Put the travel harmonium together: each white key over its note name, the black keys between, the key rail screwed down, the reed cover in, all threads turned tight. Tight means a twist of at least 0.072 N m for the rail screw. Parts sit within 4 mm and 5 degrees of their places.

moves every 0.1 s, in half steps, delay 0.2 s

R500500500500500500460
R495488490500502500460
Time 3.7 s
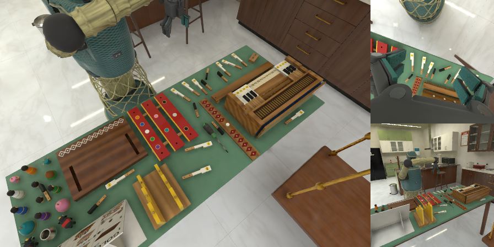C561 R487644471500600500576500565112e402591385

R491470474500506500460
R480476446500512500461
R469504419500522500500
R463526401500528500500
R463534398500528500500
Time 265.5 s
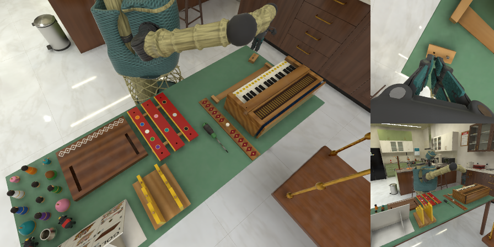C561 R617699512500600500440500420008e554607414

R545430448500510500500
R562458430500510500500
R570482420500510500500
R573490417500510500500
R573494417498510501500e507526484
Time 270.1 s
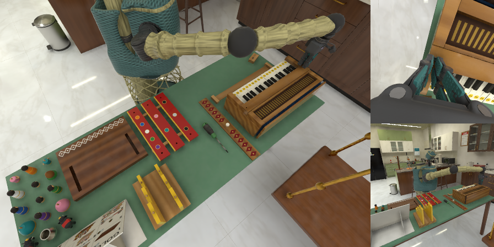C561 R669683453500600500419500441008e557619410

hold
R499500503500500500512
hold
hold
R500498500
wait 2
R498468501
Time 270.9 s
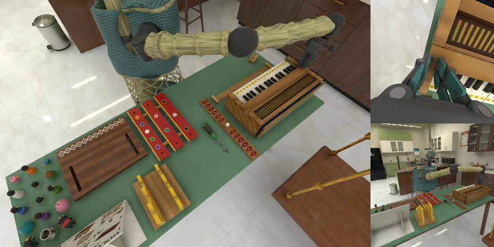C561 R670683453500600500419500441020e557619410

R494438506500498500500
R470432528500492500500
R445452548500490500503
R430488561500490500500
R424520567500488500500
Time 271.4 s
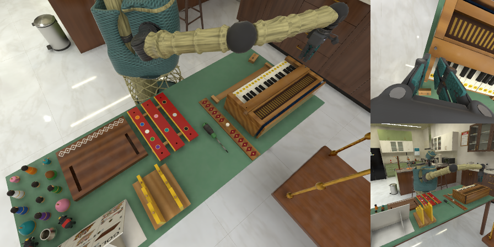C561 R665672457500600500422500438020e555613410

R421538571498488501500
R419540570499490503500
R418540573501488502500
R420540572503488501500
R419540570501490502500
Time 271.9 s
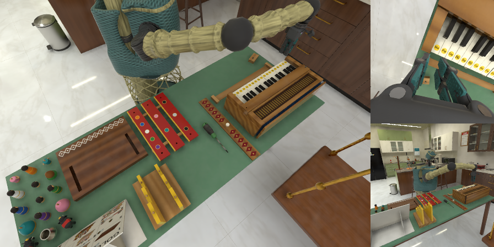C561 R644678476501600499429500430023e548606404

R419540570501490502500
R420542572501488502500
R423544569501488502500
R431548562501490502500e511510510
R442552551501490502500
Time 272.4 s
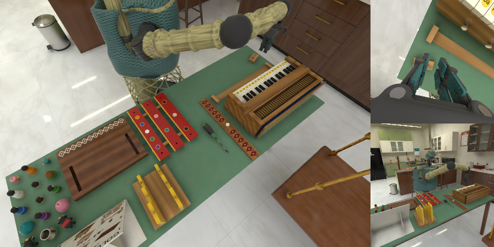C561 R622689495501600499437500423023e547603404

R465550531
R485542514501498502500
R495524503
hold
hold
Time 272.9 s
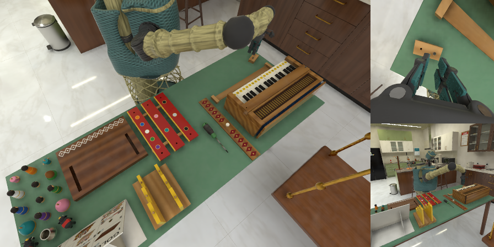C561 R611702504500600500441500419023e550606407

hold
hold
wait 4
R500522500
R500544500
R500546500
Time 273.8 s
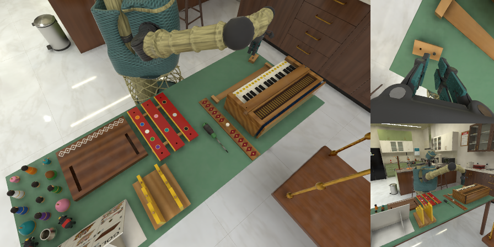C561 R611702504500600500441500419023e550607407

R500532500
R498516501
R498506501
hold
R500500500500500500477
